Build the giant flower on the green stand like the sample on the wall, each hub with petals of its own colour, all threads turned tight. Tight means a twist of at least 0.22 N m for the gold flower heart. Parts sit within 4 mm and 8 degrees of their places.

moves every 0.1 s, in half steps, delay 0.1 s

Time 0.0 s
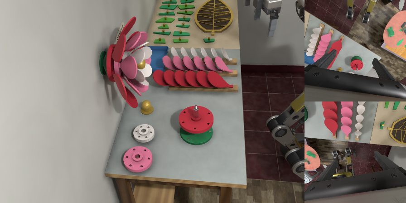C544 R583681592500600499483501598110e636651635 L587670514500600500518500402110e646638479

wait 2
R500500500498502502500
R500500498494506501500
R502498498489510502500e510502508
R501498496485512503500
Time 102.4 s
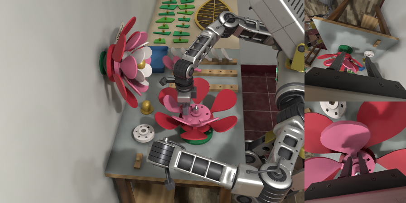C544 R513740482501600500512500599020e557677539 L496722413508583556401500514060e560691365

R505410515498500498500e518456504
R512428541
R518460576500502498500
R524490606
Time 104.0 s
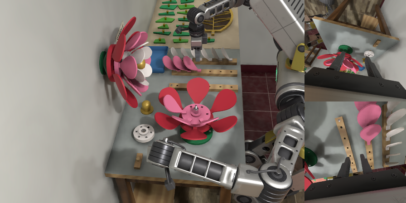C544 R533738568504600499514500599031e598682601 L496722413508583556401500514060e560691365

R515580563
R508596530502500498500
R502592509
R500570500
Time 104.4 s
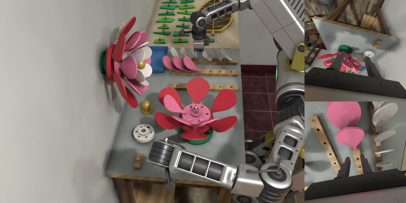C544 R536756579505600499515500599031e600690604 L496722413508583556401500514060e560691365

R500542498
R500518498
R500504500
hold
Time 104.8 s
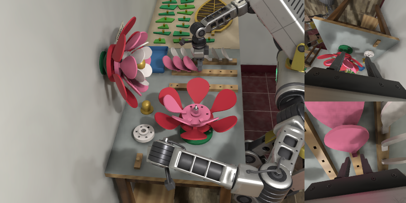C544 R536763579504600500515500599031e600692604 L496722413508583556401500514060e560691365

hold
R500500500
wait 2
R500510500500498500500
R502520498e498502500
R502524498e496504499
R500518498e496504499
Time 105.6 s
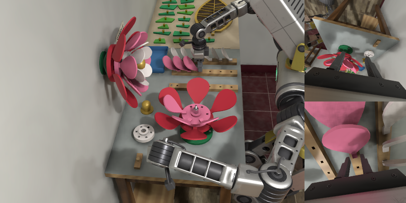C544 R536766579504600500514500599031e599693604 L496722413508583556401500514060e560691365

R500512500e498502500
R500504500500500500479
R500500500
hold
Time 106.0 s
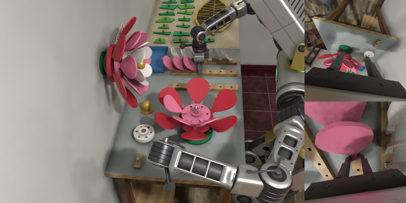C544 R536768579505600500514500599015e599693604 L496722413508583556401500514060e560691365

hold
R500498500
R498482500500500500495
R498464500
R498450500500496500504
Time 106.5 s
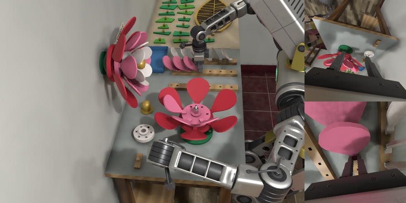C544 R536766579505600500514500599013e599692604 L496722413508583556401500514060e560691365

R498440500500490500500
R498416500500472500500
R499396494500452500500e508460493
R499398467500428500500
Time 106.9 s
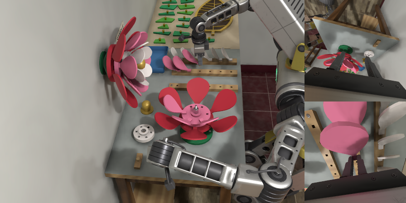C544 R536750578504600500499500600012e601686603 L496722413508583556401500514060e560691365

R496410434500412500500
R496432407498402502500
R495450390498400502500e456470468
R495464380500400500500e447470460
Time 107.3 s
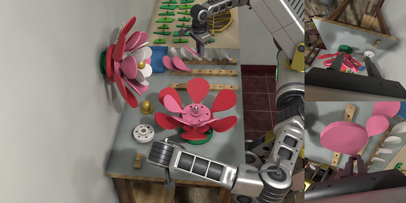C544 R535733563503600502438500578012e595679598 L496722413508583556401500514060e560691365

R494468376500398500500e439474452
R494472374498398502500e438480448
R494472376496400501500e439482442
R496472374496400499500e439482434
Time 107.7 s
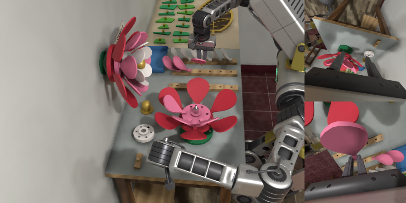C544 R534726536500600504401500514012e581674587 L496722413508583556401500514060e560691365

R494472374498400500500
R494470374498400500500
R494472376498398500500e445494412
R496474376498398500500e451494405
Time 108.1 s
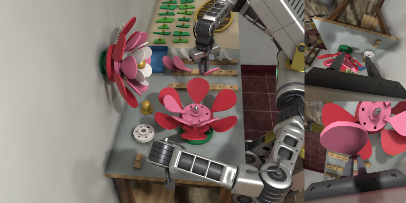C544 R534720509499600502418501443012e568672569 L496722413508583556401500514060e560691365

R496482378498402500500e456500402
R495504389498410500500e462512410
R498530407498424500500
R498566444498454502500
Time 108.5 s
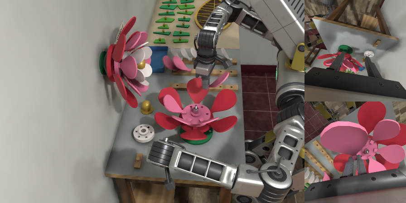C544 R533718484499600501474501404012e560674549 L496722413508583556401500514060e560691365

R498590479500482502500
R498582498
R500558502e494522507
R500534502
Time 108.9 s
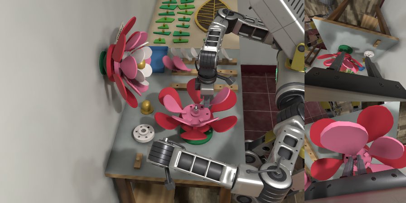C544 R533734479499600500488500401012e557682548 L496722413508583556401500514060e560691365

R500516502
R500506502
R500502500
hold
